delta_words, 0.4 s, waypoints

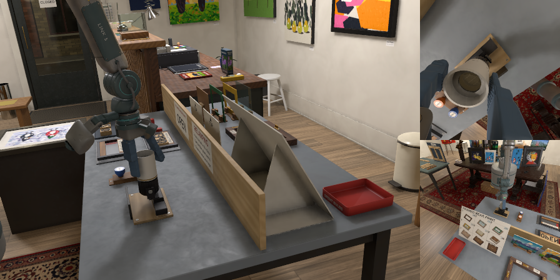R -235 432 921, 1 100 0, -65 0 -76, 76. Base. Camera 559, -3 36 93, 100 7 0

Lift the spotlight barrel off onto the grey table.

R left 11 away 28 tipaway 1 cw 55 B500500500
